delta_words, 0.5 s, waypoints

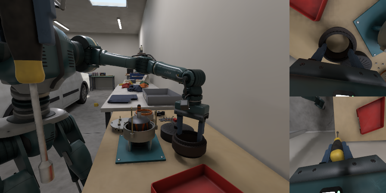R -124 -37 156, 0 100 1, 96 0 29, 29. L 166 240 491, 0 100 1, -70 -1 71, 69. Base. Camera 327, 0 19 98, 100 0 0

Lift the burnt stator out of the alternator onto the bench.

R left 2 up 1 tipaway 0 close 29 L left 1 down 24 tipaway 0 open 9 B500500500
